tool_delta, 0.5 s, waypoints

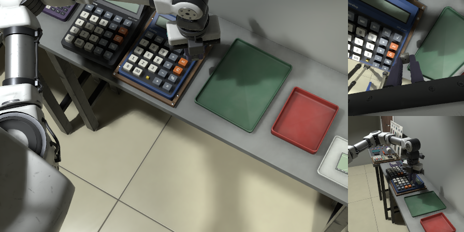R -25 1180 655, 0 100 0, 99 0 13, 16. Camera 1278, -6 92 39, 100 6 0

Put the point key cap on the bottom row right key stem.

R492408500501499417484
